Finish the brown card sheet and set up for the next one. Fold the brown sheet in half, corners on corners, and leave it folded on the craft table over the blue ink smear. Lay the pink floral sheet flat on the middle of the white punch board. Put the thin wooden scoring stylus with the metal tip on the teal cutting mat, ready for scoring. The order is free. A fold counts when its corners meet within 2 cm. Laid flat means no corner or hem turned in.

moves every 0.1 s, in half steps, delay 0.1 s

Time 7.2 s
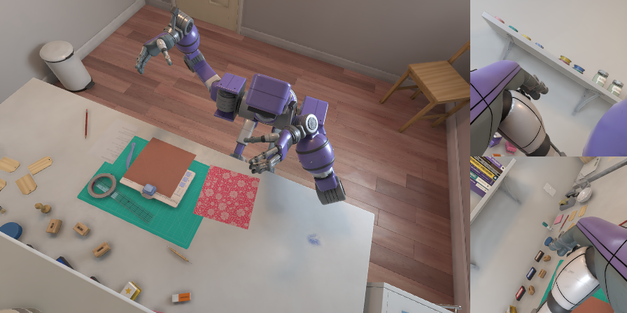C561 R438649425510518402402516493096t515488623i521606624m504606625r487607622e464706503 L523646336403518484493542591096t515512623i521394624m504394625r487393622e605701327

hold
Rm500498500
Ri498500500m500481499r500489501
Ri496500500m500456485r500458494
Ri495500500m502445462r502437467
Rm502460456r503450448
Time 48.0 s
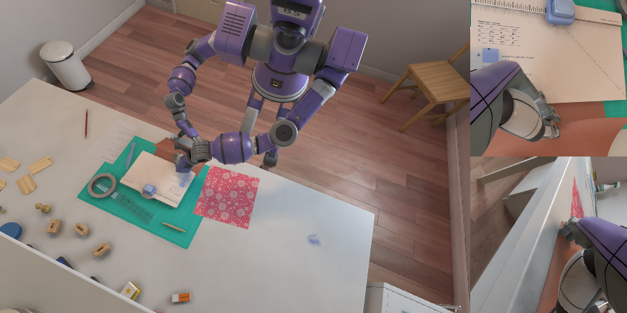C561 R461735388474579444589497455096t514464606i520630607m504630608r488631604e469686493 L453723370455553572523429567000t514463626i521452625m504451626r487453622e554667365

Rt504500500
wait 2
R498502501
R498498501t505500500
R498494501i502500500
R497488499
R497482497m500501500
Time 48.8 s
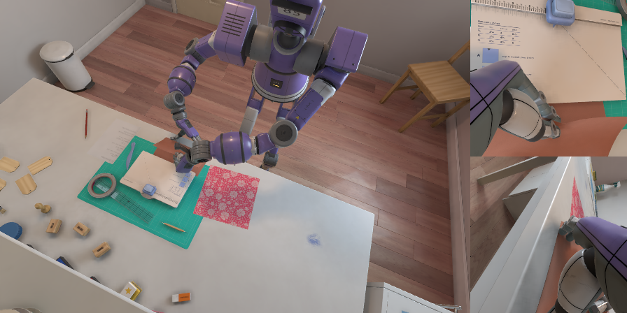C561 R461734388474579444589497455096t517463606i521630607m504630608r488631604e469685493 L453723370455553572523429567000t514463626i521452625m504451626r487453622e554667365

R496478495t501501501i499500501
R496478495t499501501i499500500
R498482494t497500500
R499488496t497500500m500499500
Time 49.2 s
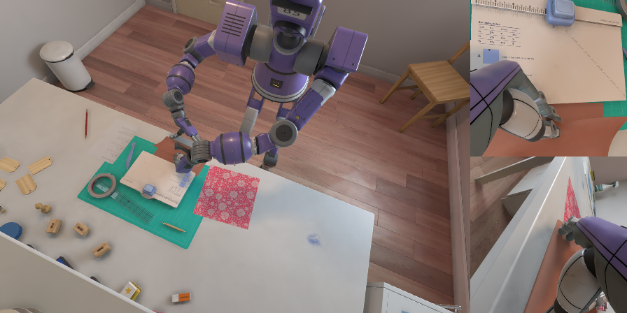C561 R460730387474579444589497455096t519464606i522630607m504631608r488631604e468684493 L453723370455553572523429567000t514463626i521452625m504451626r487453622e554667365

R499492496t497500500
hold
R499498498
hold
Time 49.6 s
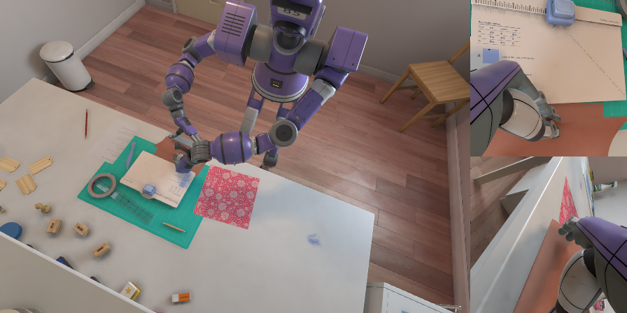C561 R460728386475579444589497455096t515464606i521630607m504630608r488631604e467684493 L453723370455553572523429567000t514463626i521452625m504451626r487453622e554667365

hold
R500502500
R500506500
R501512502
R501516502502500499500
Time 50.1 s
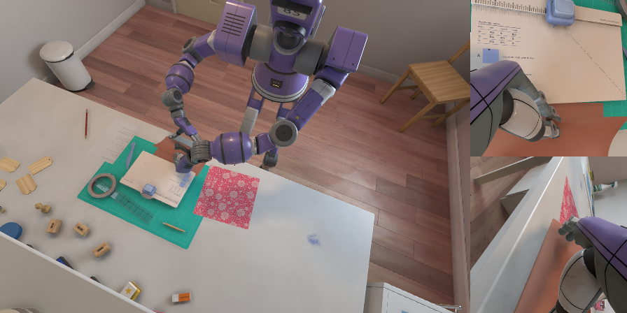C561 R460729386474579444589497455096t515464606i521630607m504630608r488631604e467684493 L453723370455553572523429567000t514463626i521452625m504451626r487453622e554667365

R503518501
R503518501
R501518502
R501516502
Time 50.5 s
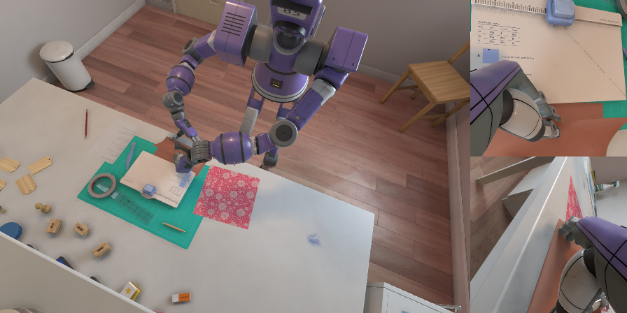C561 R461733387475579444589497455096t514464606i521630607m504630608r488631604e468685492 L453723370455553572523429567000t514463626i521452625m504451626r487453622e554667365

R501516502t502500500
R500516500
R500512500
R500510500t504500500i501499501
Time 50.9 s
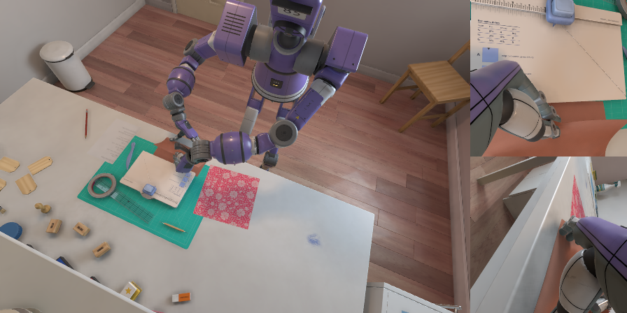C561 R461735387475579444589497455096t512464606i520630606m504630608r488631604e468685492 L453723371455553572523429567000t514463626i521452625m504451626r487453622e554667365

Rt505500500
Rt506500500i502499501
Rt507500501i503499501
hold
Rt508500501
Ri503499501
R501508502t508500500
R501502504t509500500i504499501
R503494507499500498500
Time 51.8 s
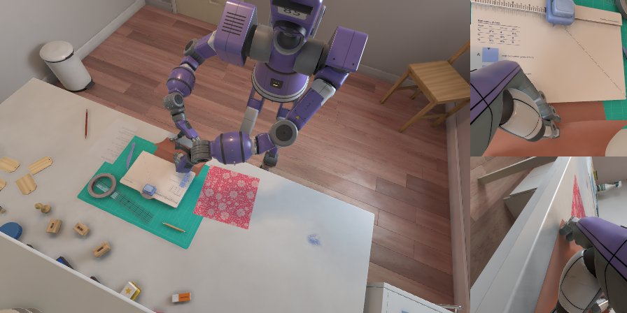C561 R461735387474579444590498455096t513463606i520630607m504630608r488631604e468686492 L453723371455553572523429567000t514463626i521452625m504451626r487453622e554667365

R504480511
R504466516i502499501
R497454525t502501501i499500501
R485450534t496500501i498500500
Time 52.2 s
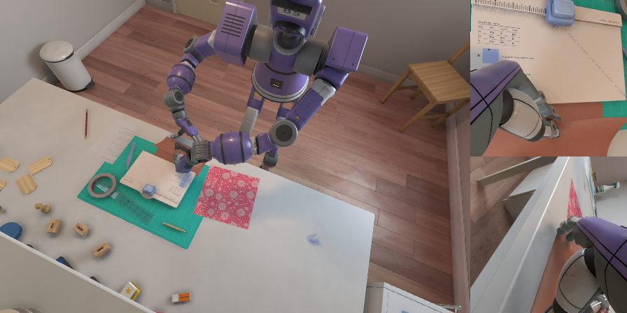C561 R461731389475579444590497456096t521463606i524629607m504630608r488631604e468683494 L453723370455553572523429567000t514463626i522452625m504451626r487453622e554667365

R466454541499504496500t494500500
R449460541495508493500i498500499
R431468532494516485500
R420474520492524478500t499500500
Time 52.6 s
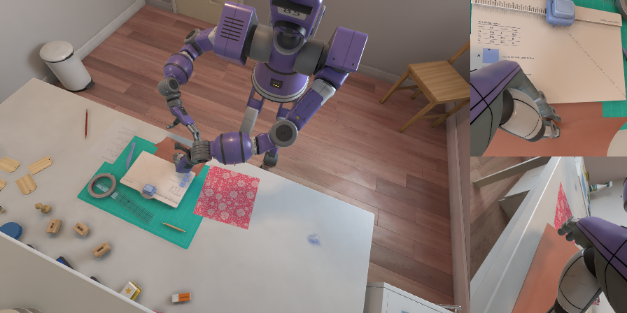C561 R455722396475579444588494453096t516464606i522629607m504630608r488631604e470678501 L453723370455553572523429567000t514463626i522452625m504451626r487453622e554667365

R408476505489534470500
R407476492485540465500
R405476487483544461500
R407476486483544461500
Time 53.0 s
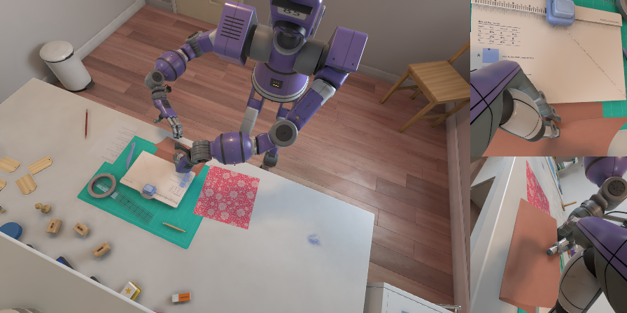C561 R438716398479579442573474437096t515464606i521629607m504630608r488631604e470681499 L453723370455553572523429567000t514463626i522452625m504451626r487453622e554667365

R407476486486544463500
R407476486486542463500
R404476485486542463500
R407478486484544463500e476502471
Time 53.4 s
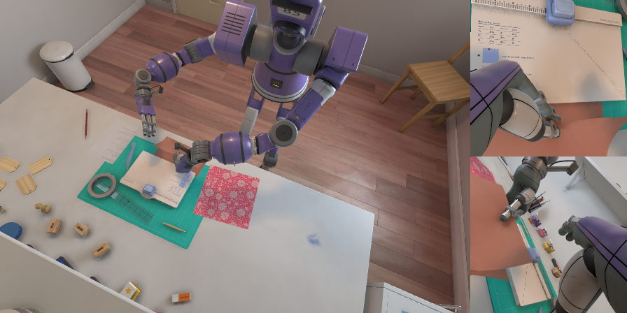C561 R419711395483578440541450424096t515464606i521629607m504630608r488631604e467685492 L453723370455553572523429567000t514463626i522452625m504451626r487453622e554667365

R409478485484544463500
R409476485484544463500
R407476486486544463500
R411478486486542463500
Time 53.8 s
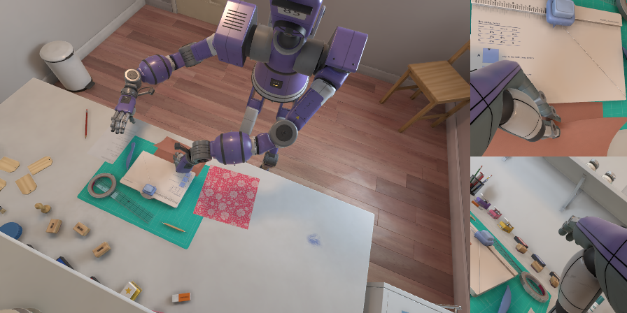C561 R400706392485575436501435424096t515464606i521629607m504630608r488631604e462685485 L453723370455553572523429567000t514463626i522452625m504451626r487453622e554667365

R420480487487538466500
R432482489488532473500
R452488492493524481500
R470492494496516489500
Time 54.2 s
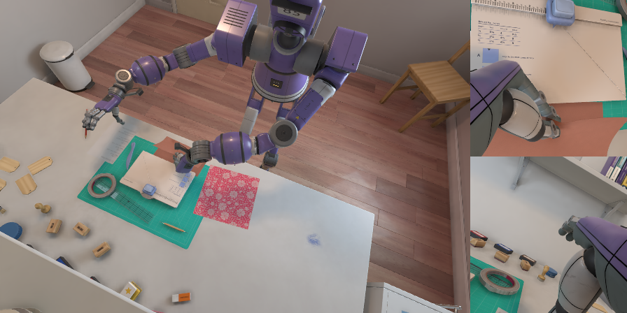C561 R383702390486573433466433435096t515464606i521629607m504630608r488631604e457683480 L453723370455553572523429567000t514463626i522452625m504451626r487453622e554667365

R486496497
hold
hold
hold
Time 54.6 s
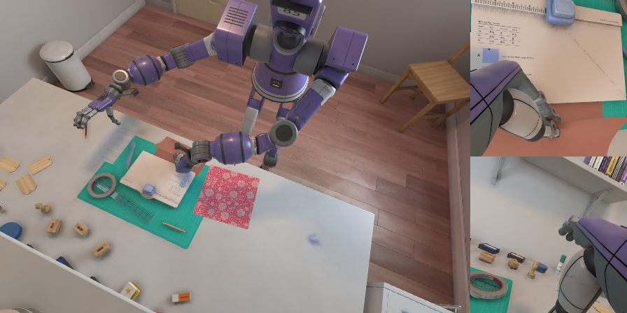C561 R379701389485572432458433439096t515464606i521629607m504630608r488631604e455681479 L453723370455553572523429567000t514463626i522452625m504451626r487453622e554667365

L502500506
L504500509
L508498516
L511494524
L514482527
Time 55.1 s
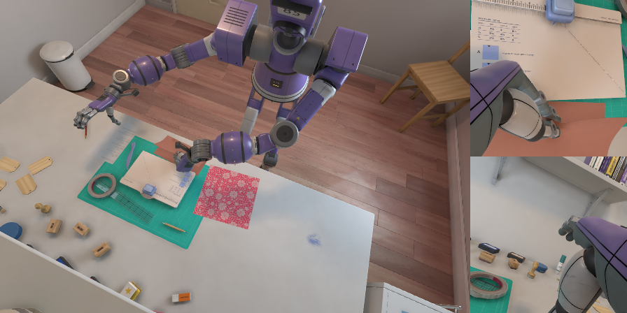C561 R379701389485572432458433439096t515464606i521629607m504630608r488631604e455681479 L454723372455553572523429567000t514463626i522452625m504451626r487453622e556667364

L514466525
L510444520e516474475
L505426513e509462473
Re497494503 L505416509e506458476
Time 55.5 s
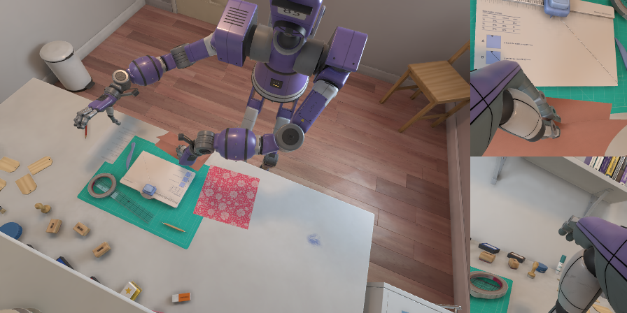C561 R379701389485572432458433439096t515464606i521629607m504630608r488631604e455681479 L457716377455553572523430567000t514463626i522452625m504451626r487453622e560665360

L506412504502498499500e509458478
L515418494500494500500e517454472
L529434481500490500500e532458466
L550456462500482500500e554470461
